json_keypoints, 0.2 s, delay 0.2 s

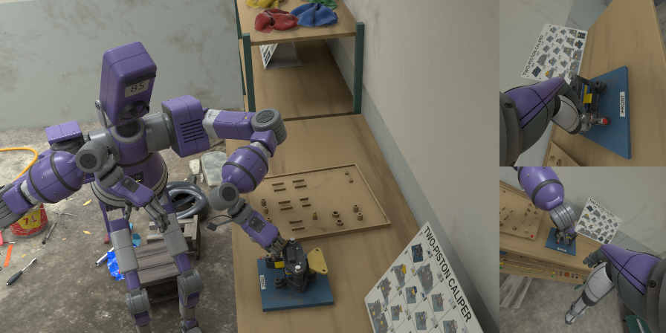R 481 -55 1089, 0 1 -100, 67 74 1, 96, tips 15 -12 123, 21 106 124, 4 106 125, -13 107 122. L 575 263 912, -10 40 -91, -94 -35 -5, 7, tips 15 -30 125, 16 -62 125, 6 -43 74, -10 -40 66. Base. Camera 1690 -211 2014, -78 30 -55, 40 91 -7
{"right": {"points": [481.3, -55.6, 1209.2, 442.3, -97.6, 1088.9, 520.4, -11.9, 1089.5], "thumb": [15.0, -12.0, 123.1], "index": [21.1, 105.6, 124.2], "middle": [4.0, 106.3, 125.3], "ring": [-12.5, 106.7, 121.6]}, "left": {"points": [587.8, 215.6, 1021.8, 562.7, 258.5, 911.7, 588.3, 268.0, 912.9], "thumb": [15.1, -30.1, 124.8], "index": [15.9, -61.8, 125.3], "middle": [6.5, -43.1, 73.7], "ring": [-9.9, -40.4, 66.0]}, "base": [0.0, 0.0, 0.000]}

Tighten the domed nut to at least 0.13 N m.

{"right": {"points": [481.4, -55.3, 1209.2, 442.3, -97.3, 1088.9, 520.5, -11.6, 1089.5]}, "left": {"points": [549.4, 222.1, 1020.6, 564.8, 268.3, 910.4, 582.9, 259.7, 911.2], "thumb": [16.3, -48.4, 118.4], "index": [18.0, -46.6, 119.5], "middle": [6.5, -43.2, 70.7], "ring": [-9.9, -40.4, 63.0]}}
